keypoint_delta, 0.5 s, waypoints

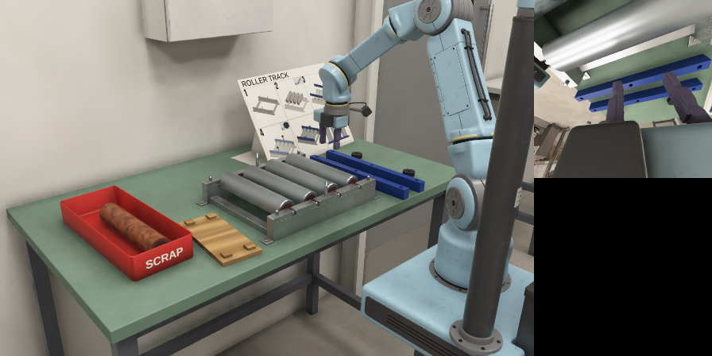R 187 460 1364, 1 100 1, -54 0 84, 50. Base. Camera 589, 0 38 93, 100 1 0

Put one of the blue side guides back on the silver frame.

R591508569426500498577499498 B500499500
